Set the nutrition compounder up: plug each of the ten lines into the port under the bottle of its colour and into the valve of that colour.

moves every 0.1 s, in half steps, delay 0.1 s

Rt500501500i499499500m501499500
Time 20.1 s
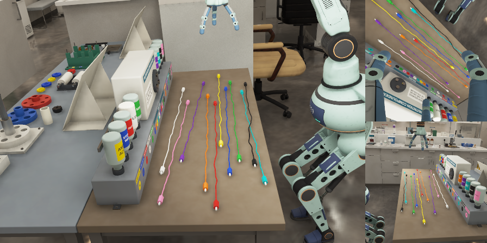C528 R529591631500600500509500400142t500418647i571541647m429541647e615535628

Rt500505500i493496501m507496501
Rt500523506i477487506m523487506
Rt500524505i474485505m524487505
Rt500522504i475485503m521488503
Rt500513500i475485499m513492499
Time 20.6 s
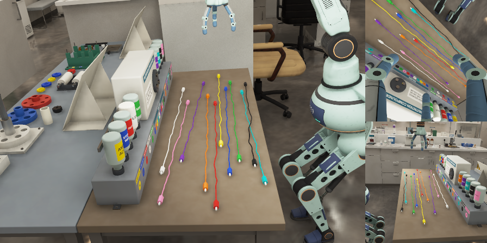C528 R529591631500600500509500400107t500437651i553530651m447531651e615535628

Rt500510499i475486497m509494498
Rt500509498i476486494m508495497
Rt500512496i476487492m508496497
Rt500511496i478487489m507496497
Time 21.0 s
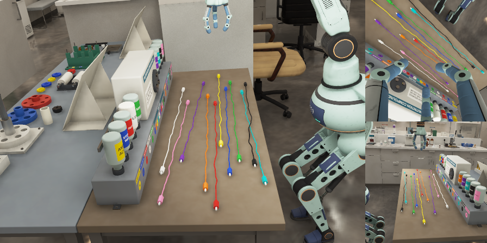C528 R529591631500600500509500400061t500453651i523513649m462522650e615535628

Ri479488487
Ri482490486
Rt500501499i488493487
Rt500502499i495497495
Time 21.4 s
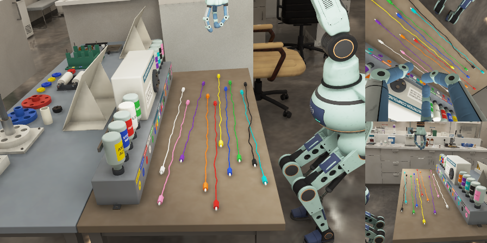C528 R529591631500600500509500400035t500464647i497498635m469518647e615535628

Rt500517500i497498496m514492500
hold
Rm512493499
hold
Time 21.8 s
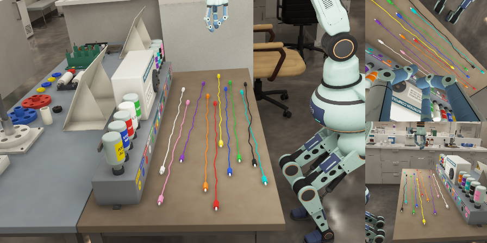C528 R529591631500600500509500400028t500473647i491495628m475514647e615535628

hold
hold
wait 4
B501503498
B503509496
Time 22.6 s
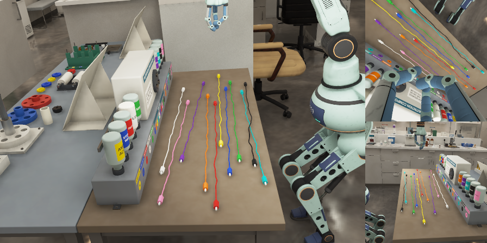C528 R529591631500600500509500400017t500481647i490494627m483510646e615535628

B506515493
B508520490
B510524487
B512529485
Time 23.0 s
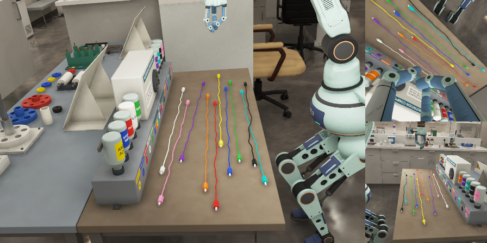C528 R527591627500600500507500400017t500481647i490494627m483510646e614535623

B513532483
B514534482
B514535482
B515536482
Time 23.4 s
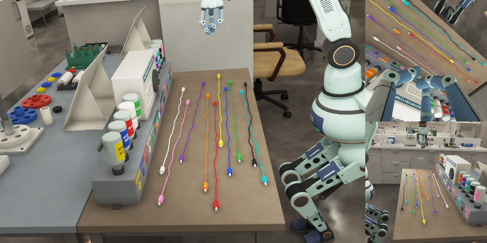C528 R524591620500600500502500400017t500481647i490494627m483510646e609535611

B514535482
B513533482
B513531483
B511528486
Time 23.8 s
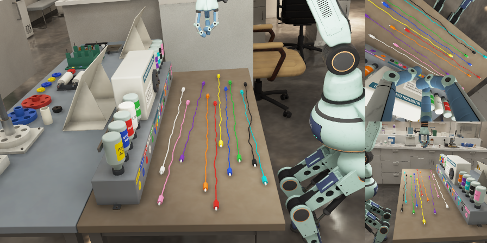C528 R518591610500600500496500400017t500481647i490494627m483510646e603535597

B510524488
B508519490
B505514493
B503509495
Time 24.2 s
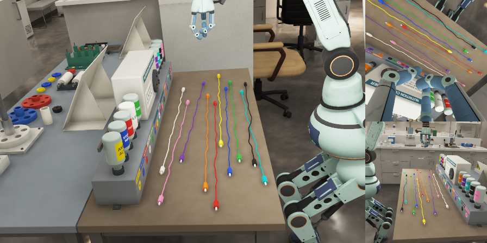C528 R514591604500600500492500400017t500481647i490494627m483510646e599535587

hold
hold
hold
hold
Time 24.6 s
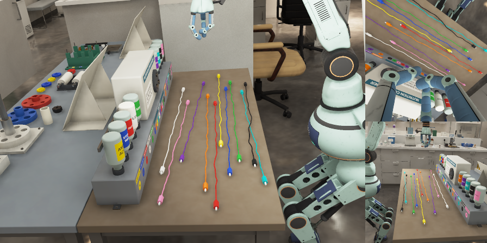C528 R514591603500600500492500400017t500481647i490494627m483510646e598535585

hold
R500502500
R500508500e500508500
R500520500e500520500
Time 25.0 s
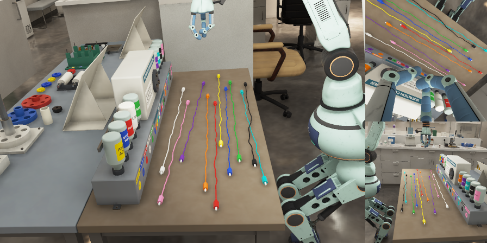C528 R514591603500600500492500400017t500481647i490494627m483510646e598535586

R500532500e498532499
R500540500e498538499
R500550500e498542499
R498556499e498542499
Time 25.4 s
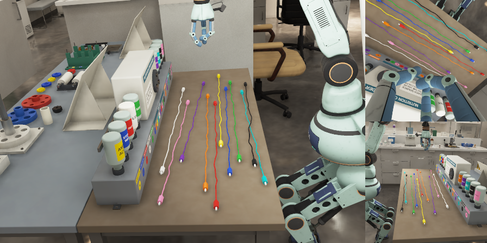C528 R514599603501600500492500400017t500481647i490494627m483510646e598541585

R497550500e498542499
R499540502e498540499
R500540500e498542499
R500544500e498544499
